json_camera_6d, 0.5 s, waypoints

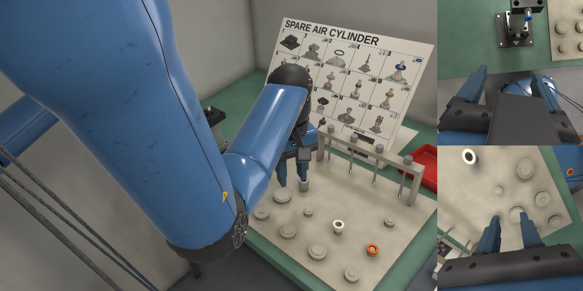R 158 65 748, 15 77 62, -95 28 -13, 36. L -161 -26 847, 58 48 66, 44 50 -75, 80. Base. Camera 1431, -15 -77 -61
{"right": {"position": [0.158, 0.065, 0.748], "rotation": [0.273, 0.567, -0.777, -0.951, 0.282, -0.127], "gripper": 0.036}, "left": {"position": [-0.161, -0.026, 0.847], "rotation": [0.685, -0.724, -0.080, 0.441, 0.500, -0.745], "gripper": 0.080}, "base": [0.000, 0.000, 0.000]}

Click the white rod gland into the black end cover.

{"right": {"position": [0.241, 0.144, 0.694], "rotation": [0.096, 0.608, -0.788, -0.984, 0.179, 0.018], "gripper": 0.036}, "left": {"position": [-0.161, -0.026, 0.847], "rotation": [0.685, -0.724, -0.079, 0.442, 0.500, -0.745], "gripper": 0.080}, "base": [0.000, 0.000, 0.000]}
